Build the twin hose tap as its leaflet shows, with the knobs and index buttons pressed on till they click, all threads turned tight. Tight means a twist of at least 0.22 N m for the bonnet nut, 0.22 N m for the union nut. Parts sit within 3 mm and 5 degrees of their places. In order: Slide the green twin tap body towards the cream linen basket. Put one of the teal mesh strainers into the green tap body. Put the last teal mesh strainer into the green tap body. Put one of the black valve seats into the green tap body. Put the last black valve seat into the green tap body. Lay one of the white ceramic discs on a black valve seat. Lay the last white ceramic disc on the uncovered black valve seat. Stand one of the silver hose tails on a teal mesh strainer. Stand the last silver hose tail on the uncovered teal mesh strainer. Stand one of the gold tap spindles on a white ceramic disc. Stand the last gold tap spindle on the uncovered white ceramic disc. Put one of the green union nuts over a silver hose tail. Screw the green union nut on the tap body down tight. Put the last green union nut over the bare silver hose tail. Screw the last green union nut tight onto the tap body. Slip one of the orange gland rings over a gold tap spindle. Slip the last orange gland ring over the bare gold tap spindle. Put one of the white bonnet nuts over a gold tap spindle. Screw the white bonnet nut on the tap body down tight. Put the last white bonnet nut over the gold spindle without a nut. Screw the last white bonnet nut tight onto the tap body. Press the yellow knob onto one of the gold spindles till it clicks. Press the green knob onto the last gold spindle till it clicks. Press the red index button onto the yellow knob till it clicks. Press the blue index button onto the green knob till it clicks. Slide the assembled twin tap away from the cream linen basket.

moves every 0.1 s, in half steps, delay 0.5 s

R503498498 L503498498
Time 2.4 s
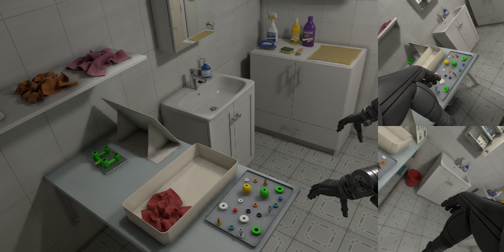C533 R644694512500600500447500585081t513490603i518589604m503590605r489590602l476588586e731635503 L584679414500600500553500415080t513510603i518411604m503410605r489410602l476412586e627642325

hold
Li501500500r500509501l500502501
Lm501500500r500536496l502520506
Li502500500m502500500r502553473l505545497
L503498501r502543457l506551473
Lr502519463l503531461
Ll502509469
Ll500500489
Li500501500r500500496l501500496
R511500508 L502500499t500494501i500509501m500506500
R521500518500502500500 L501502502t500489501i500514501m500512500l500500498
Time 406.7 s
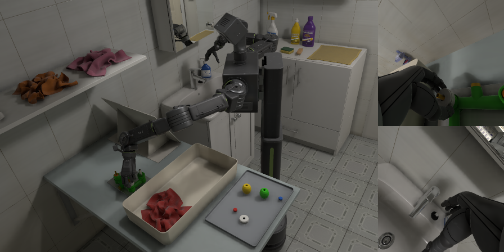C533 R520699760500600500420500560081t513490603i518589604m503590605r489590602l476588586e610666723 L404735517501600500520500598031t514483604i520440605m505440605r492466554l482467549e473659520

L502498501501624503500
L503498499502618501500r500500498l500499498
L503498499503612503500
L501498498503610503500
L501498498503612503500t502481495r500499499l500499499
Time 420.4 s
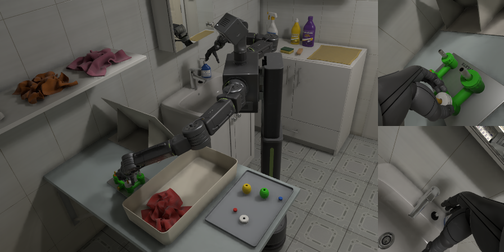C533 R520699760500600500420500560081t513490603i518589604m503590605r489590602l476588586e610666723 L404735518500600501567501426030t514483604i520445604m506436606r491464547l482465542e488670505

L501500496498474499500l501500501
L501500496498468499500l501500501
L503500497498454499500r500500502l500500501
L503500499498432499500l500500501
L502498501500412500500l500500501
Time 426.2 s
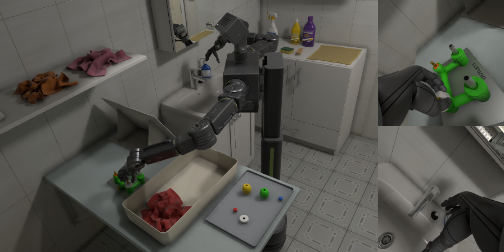C533 R521699760500600500420500560081t513490603i518589604m503590605r489590602l476588586e610666723 L405735518500600500586500449016t517470603i519446603m505437604r491464547l482465542e493669501

Lm500512496
Lt501475487i500505499m499516495
Lm499515496
hold
L501502496500500500500t500484491i499509497m499514495
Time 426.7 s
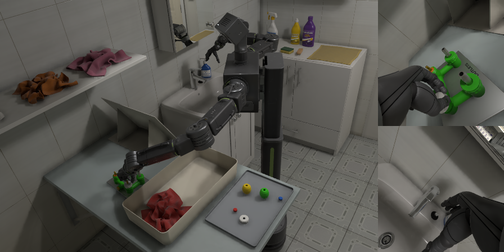C533 R521699760500600500420500560081t513490603i518589604m503590605r489590602l476588586e610666723 L405735518500600501576501435010t516467601i519449603m505438604r491464547l482465542e491670503

Lm499513495
Li498512496m499512496
hold
hold
Lt503490494i498510496m500514494
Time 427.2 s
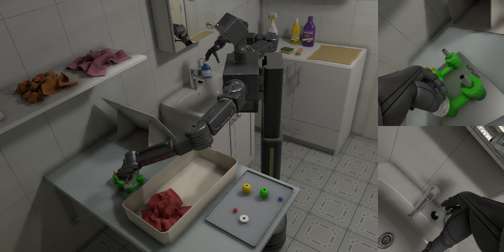C533 R520699760500600500420500560081t513490603i518589604m503590605r489590602l476588586e610666723 L404735519499600501576501435000t515453596i520449603m505444603r491464547l482465542e490670503

hold
L505504491499490497500t503496498i498506498m500511496r500500501l500500501
L504504489497480497500t501515506i500495501m499501499r500500503l500501503
L504504489499472497500t499534508i502484503m499492501r500501505l501502506
L504504489499466497500t500537507i502483502m499490501l500501503
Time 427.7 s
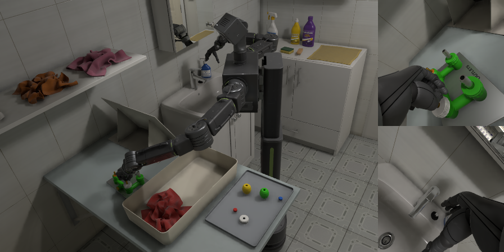C533 R520699760500600500420500560081t513490603i518589604m503590605r489590602l476588586e610666723 L404735519499600501576502434000t513449595i520452603m505445604r491464547l482465542e491670503

L504506489499448497500t499541506i500488501m500490501r500501503
L502512492499424497500t499536504m500495501l500500501
L501510496500404500500t500520502m500499500r500500502
L502500501499398502500t500499501
L502494501501418504500t500492501m499505500r500500502l500500501
L501494498499450504500t500492500m499507499l500500501
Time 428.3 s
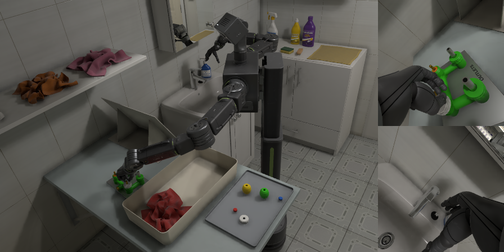C533 R520699760500600499420500560081t513490603i518589604m503590605r489590602l476588586e610666723 L404734518499600500583501445013t514464599i521439606m505438605r491465551l482467547e493669502

L501496496m499509499
Lm499510498r500501501l501500501
Lm499510498
Lm499511498
Lt499497500i500504500m499503499
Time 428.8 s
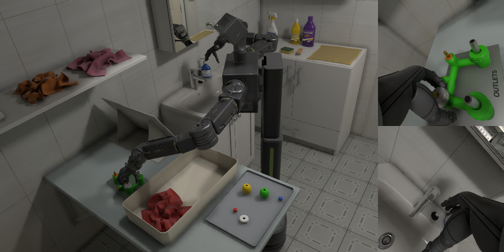C533 R520699760500600500420500560081t513490603i518589604m503590605r489590602l476588586e610666723 L404736518501600500600499502048t513492605i520434605m506428606r491465554l482467548e496667500

Lt500496500i500505500m499501499
Lt500496500i500506500
Lt500496501i499500500m499501500
Lm500501500
Lt500496500
Lt500495500m500501500
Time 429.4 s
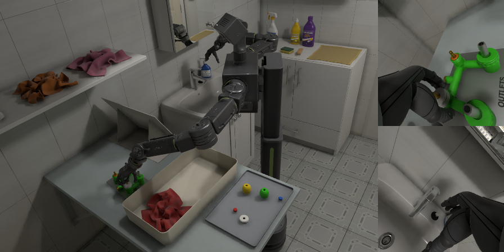C533 R520699760500600500420500560081t513490603i518589604m503590605r489590602l476588586e610666723 L403735518500600500599500511041t513486604i520435606m506429606r491466555l482467550e495667500

Lt500495500
Lt500495500m500501500
Lt500496500
Lt500496500
Lt500496500
Lt500495500m500501500
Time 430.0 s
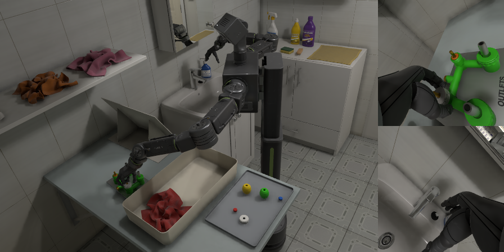C533 R520699760500600500420500560081t513490603i518589604m503590605r489590602l476588586e610666723 L404735517500600500599500512036t513480605i520434606m506427606r491466555l482467550e495667500

Lt500495500
Lt500492497i499506499m499505499
Lt502480491i499513498m499512498r500500498l500500498
Lt503470483i498519495m499519495
Lt503469483i498519495m500519495r500500497
L500498494500500500500t501472484i498518495m500519495l501500498
L491500482500504500500t498477487m500519495r500500498
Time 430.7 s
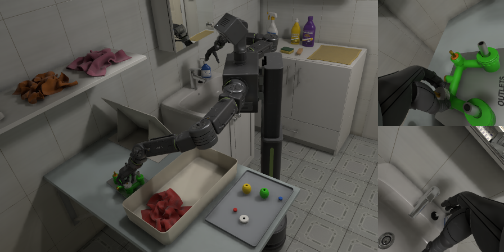C533 R520699760500600500420500560081t513490603i518589604m503590605r489590602l476588586e610666723 L404735517500600500599500512029t513472605i520434606m506426606r491466555l482467550e495667500

L485502474500508500500t497482489m499516496r500500498l501499498
L491504476500510500500t497489494m499513497r500500498l500500498
L497504482500510500500t499490495i498511497m499511497r500500498l500500498
L504502489501514498500i498513497r500500498l500500498
L505504491501518498500t499490494i498514496m500509498r500499498e498496499
